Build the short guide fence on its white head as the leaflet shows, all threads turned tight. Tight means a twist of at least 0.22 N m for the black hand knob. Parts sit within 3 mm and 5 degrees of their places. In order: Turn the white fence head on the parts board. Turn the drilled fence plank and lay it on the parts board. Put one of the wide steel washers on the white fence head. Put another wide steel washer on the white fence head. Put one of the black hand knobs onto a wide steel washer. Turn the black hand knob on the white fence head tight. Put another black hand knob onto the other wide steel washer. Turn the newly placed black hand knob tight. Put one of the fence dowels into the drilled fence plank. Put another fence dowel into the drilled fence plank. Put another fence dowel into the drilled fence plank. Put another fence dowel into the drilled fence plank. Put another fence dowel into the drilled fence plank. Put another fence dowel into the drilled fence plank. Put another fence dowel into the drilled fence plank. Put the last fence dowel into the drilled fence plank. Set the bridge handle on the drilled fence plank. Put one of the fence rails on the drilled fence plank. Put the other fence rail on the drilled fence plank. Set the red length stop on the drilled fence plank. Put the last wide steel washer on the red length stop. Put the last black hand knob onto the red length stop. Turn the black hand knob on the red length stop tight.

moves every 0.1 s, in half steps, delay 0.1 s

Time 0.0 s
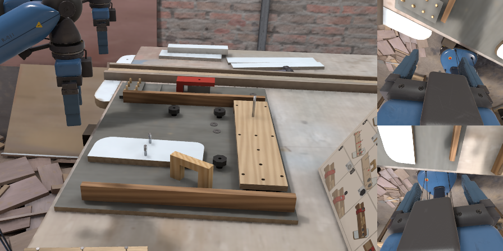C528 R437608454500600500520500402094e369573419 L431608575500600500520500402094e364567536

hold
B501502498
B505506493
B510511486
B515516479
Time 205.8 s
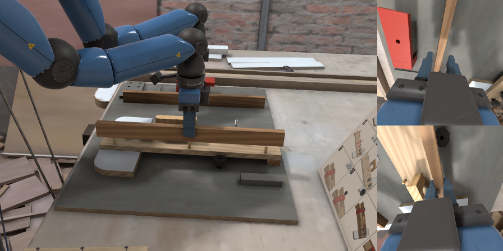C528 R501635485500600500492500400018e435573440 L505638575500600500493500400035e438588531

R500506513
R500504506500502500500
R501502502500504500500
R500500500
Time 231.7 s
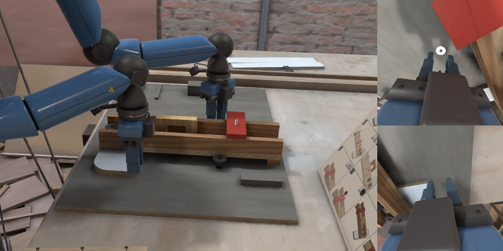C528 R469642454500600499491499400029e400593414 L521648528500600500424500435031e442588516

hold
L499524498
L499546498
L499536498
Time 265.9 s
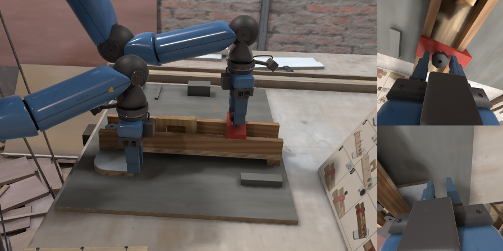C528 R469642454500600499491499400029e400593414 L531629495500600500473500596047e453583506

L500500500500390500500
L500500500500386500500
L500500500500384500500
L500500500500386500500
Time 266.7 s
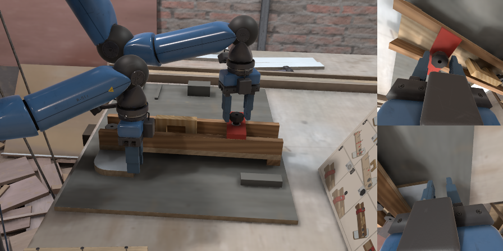C528 R469642454500600499491499400029e400593414 L531629495500600500410500457047e453583506

L500500500500386500500
L500500500500386500500
L500498500500386500500
L500498500500386500500
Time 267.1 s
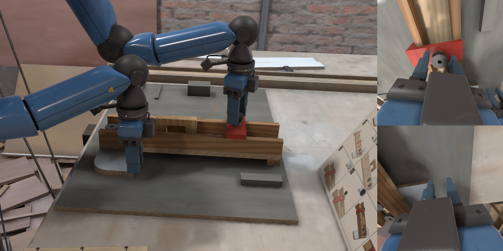C528 R469642454500600499491499400029e400593414 L532630495500600500476500403047e453583506

L500500500500386500500
L498500501500386500500
L498498501500386500500
L500500500499386498500
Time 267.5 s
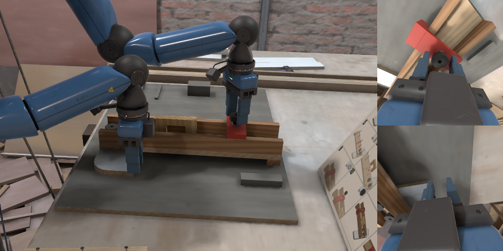C528 R469642454500600499491499400029e400593414 L531629495500600501559501420047e453583506

L500500500499386498500
L500500500498386501500
L500498500498386501500
L500498500500386500500
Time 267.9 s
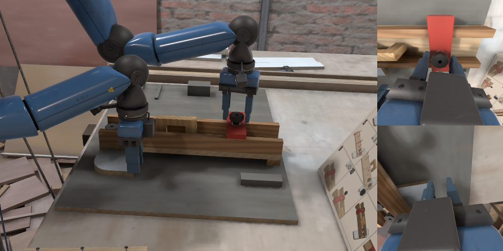C528 R469642454500600499491499400029e400593414 L532629495500600500600500495047e453583506

L500500500500386500500
L500500500500394500460
L498500501500434500460
L498500501500478500460
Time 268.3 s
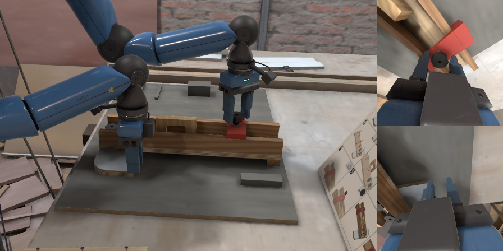C528 R469642454500600499491499400029e400593414 L531630495500600500578500562047e453583506

hold
hold
L499498498500500500490
L499498498500508500490
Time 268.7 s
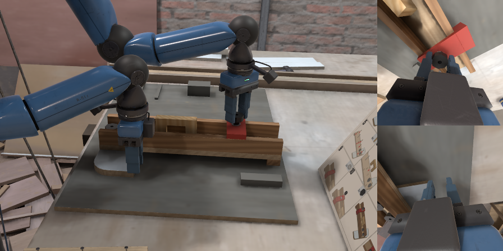C528 R469642454500600499491499400029e400593414 L531630496500600500578500563036e453583506

L499498498500550500490
L500498500500594500500
L499498498500612500500
L499498498500614500500
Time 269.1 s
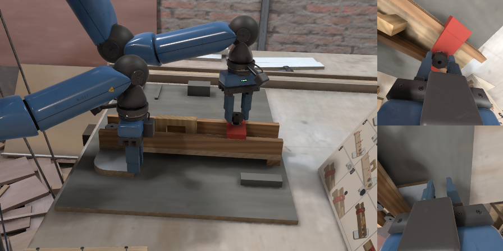C528 R469642454500600499491499400029e400593414 L531630496500600500600500498036e453583506

L499498498500616500500
L499498498500616500500
L499498498500616500500
L498498499500616500500
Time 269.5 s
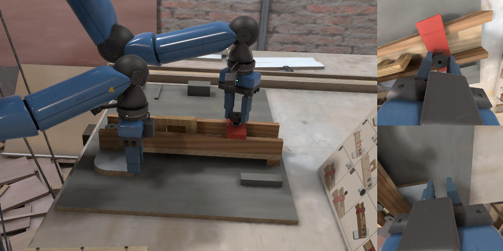C528 R469642454500600499491499400029e400593414 L532630496500600500569500428036e453583506

L498498499500616500500
L498498499500616500500
L498498499500616500500
L498498499500616500500
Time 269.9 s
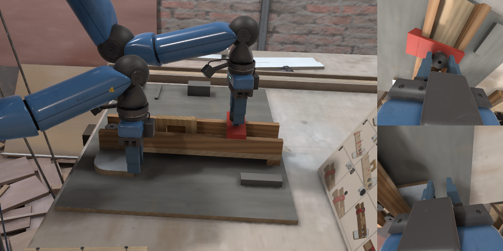C528 R469642454500600499491499400029e400593414 L532630495500600500488500401036e453583506

L498498501500616500500
L498498501500616500500
L498498501500616500500
L498498501500616500500
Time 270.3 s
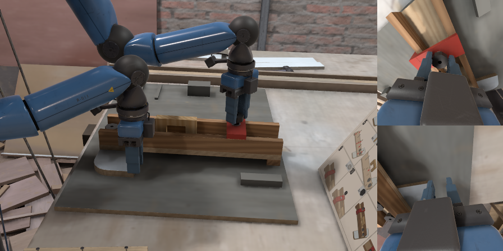C528 R469642453500600499491499400029e400593414 L532630495500600500415500448036e453583506

L498498501500616500500
L498498501500616500500
L498498501500614500500
L500498500500616500500
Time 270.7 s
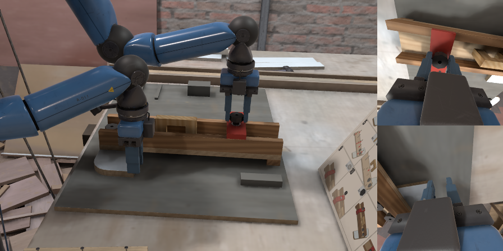C528 R469642454500600499491499400029e400593414 L531630495500600500406500533036e453583506

L500498500500618500500
L500498500500608500500
L500498500500568500500
hold
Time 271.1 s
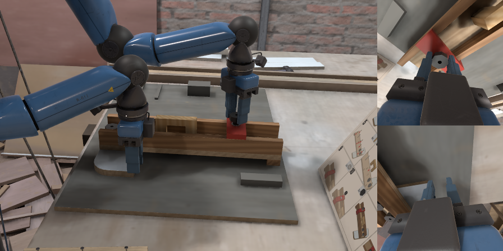C528 R469642454500600499491499400029e400593414 L531630495500600500451500587037e453583506

hold
hold
L500498500500504500511
hold
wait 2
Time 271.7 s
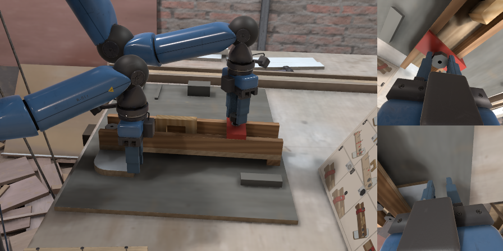C528 R469642454500600499491499400029e400593414 L532630495500600500453500588045e453583506

hold
hold
L498492501
L498476501
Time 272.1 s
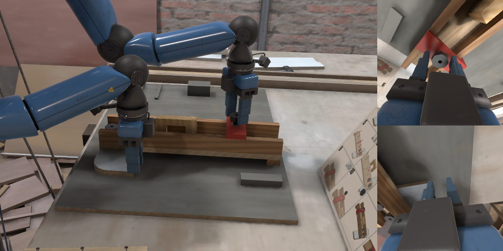C528 R469642454500600499491499400029e400593414 L531629495500600500453500588047e453583506

L500454500501500496500
L502430499499500490500
L504424499498500486500
L504436501497500484500
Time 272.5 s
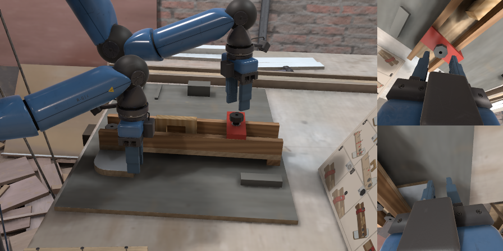C528 R469642454500600499491499400029e400593414 L532614495509600499454505588047e453583506

L502458499498500488500
L500482500
hold
hold
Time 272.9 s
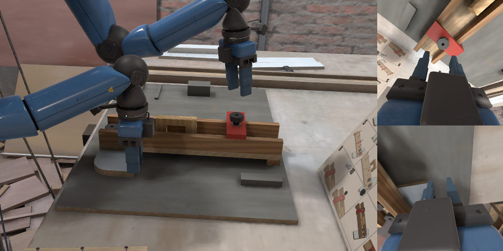C528 R469642454500600499491499400029e400593414 L532610495512599498454507588047e452584506

hold
hold
hold
hold
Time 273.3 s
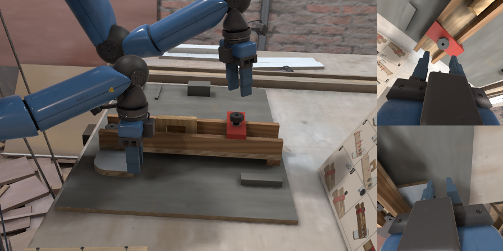C528 R469642454500600499491499400029e400593414 L532610495512599498454507588047e452584506

hold
hold
hold
hold
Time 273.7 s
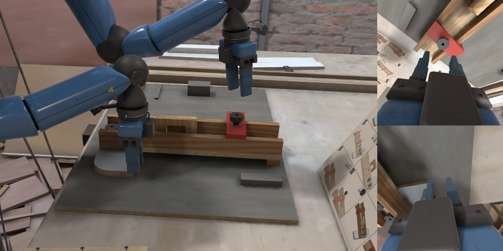C528 R469642454500600499491499400029e400593414 L532610495512599498454507588047e452584506

done
